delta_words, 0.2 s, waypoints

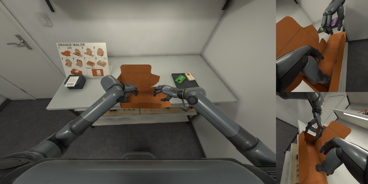R 144 511 357, -34 91 22, -77 -41 49, 43, tips 17 19 124, 26 76 125, 6 81 125, -15 77 121. L -46 517 361, 1 100 0, -70 0 -72, 57, tips 16 -10 124, 27 -83 125, 6 -83 125, -16 -84 121. Base. Head 0 52. Camera 1445, 0 79 62, 100 0 0

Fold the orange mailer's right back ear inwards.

R right 40 down 4 away 14 tipaway 4 ccw 1 tipleft 7 close 8t501508499i500495499m500499499r500496500 L right 12 down 2 away 1 tipnear 2 ccw 12 tipleft 2 open 6t500502500i500498500m500498500r500498500 B500500500 E500500
